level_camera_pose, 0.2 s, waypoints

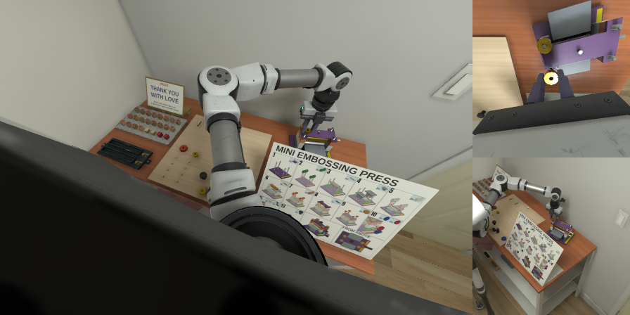R 296 486 465, 0 100 0, 99 0 -13, 25. Base. Head 22 56. Camera 641, 0 83 56, 100 0 0
R574621366500600500599500487025 B500500500 E500500

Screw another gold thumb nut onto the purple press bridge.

R574623366500600501599500487012
